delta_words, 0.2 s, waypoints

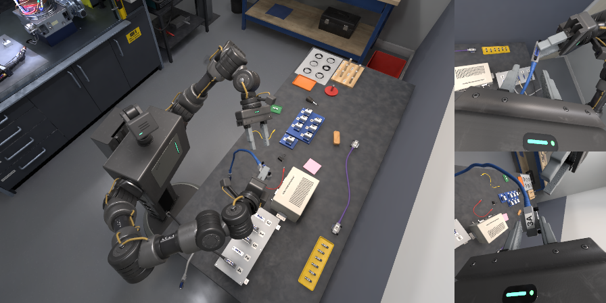R 101 754 373, 42 38 82, 28 -92 28, 35. L 91 721 469, 20 62 -76, -87 -24 -43, 44. Base. Camera 1332, -2 85 52, 100 2 0

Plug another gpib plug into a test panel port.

R right 2 down 1 away 25 tipnear 1 ccw 5 tipright 1 close 35 L right 0
